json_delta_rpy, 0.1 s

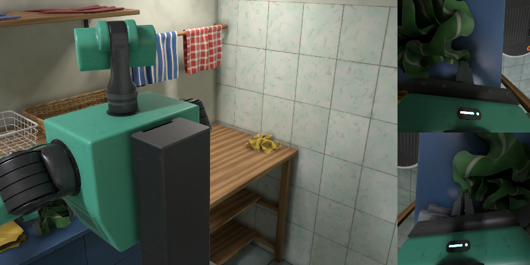R 573 -84 14, 3 2 -100, 84 55 4, 6. L 560 67 16, -4 -13 -99, -94 34 -1, 0. Base. Camera -681 517 894, 63 -67 -38, -73 -68 0

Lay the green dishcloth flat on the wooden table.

{"right": {"grip": 0.01}, "left": {"grip": 0.01}}
